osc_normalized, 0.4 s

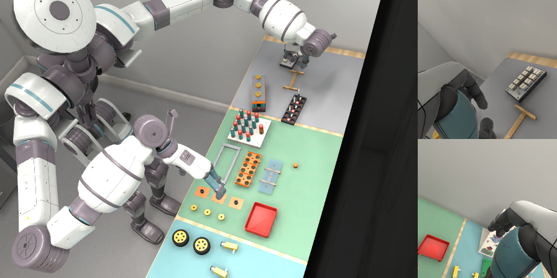R 628 -121 409, 0 0 -100, 100 0 0, 119, tips 21 -14 152, 30 130 154, 6 130 155. L 558 681 143, -4 2 -100, 96 -28 -5, 8, tips 24 -38 133, 26 -79 135, 9 -54 93. Base. Camera 1128 -562 1558, -40 42 -82, 83 54 -14

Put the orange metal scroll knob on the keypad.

[0.000, 0.000, 0.000, 0.000, 0.000, 0.000, -1.00, 0.000, 0.000, 0.000, 0.000, 0.000, 0.000, 0.000, 0.000, 0.000, 0.238, -0.540, -0.006, -0.005, -0.010, -0.398, 0.87, 0.000, 0.000, 0.000, 0.000, 0.000, 0.000, 0.000, 0.000, 0.000, 0.000, 0.000, 0.000]
